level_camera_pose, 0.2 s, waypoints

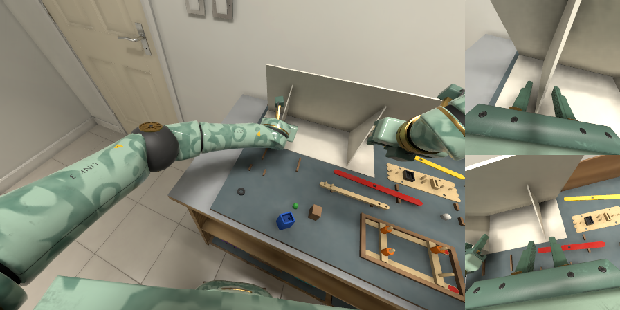R 371 330 299, 26 78 57, 91 0 -42, 29. L 179 447 489, 35 55 76, 91 0 -42, 40. Base. Camera 511, 0 78 62, 100 0 0
R593583325526578557591500458029 L545612372535555576591500458040 B500500500

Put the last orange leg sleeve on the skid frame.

L546613374535555576591500458040
